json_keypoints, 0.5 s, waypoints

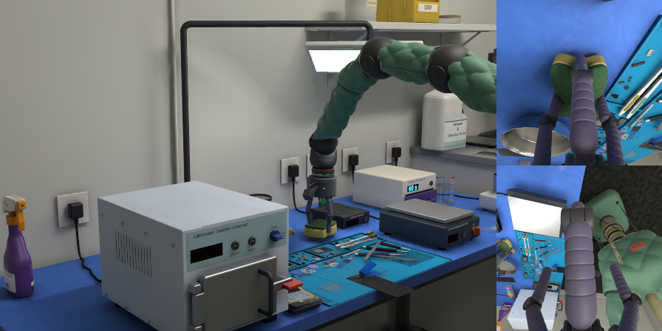R 488 89 1145, 0 0 -100, 0 -100 0, 102. L 499 574 792, -1 0 -100, 2 -100 0, 54. Camera -1258 618 1307, 98 9 -19, 9 -100 -1
{"right": {"points": [488.0, 89.0, 1265.0, 487.6, 149.7, 1144.9, 487.7, 27.8, 1145.1]}, "left": {"points": [500.0, 573.6, 912.3, 500.1, 536.7, 792.3, 498.2, 610.4, 792.3]}}

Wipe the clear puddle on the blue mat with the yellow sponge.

{"right": {"points": [487.0, 88.4, 1265.2, 486.8, 149.4, 1145.2, 486.9, 27.4, 1145.2]}, "left": {"points": [409.8, 572.7, 971.7, 407.5, 536.8, 851.7, 411.3, 608.2, 851.6]}}
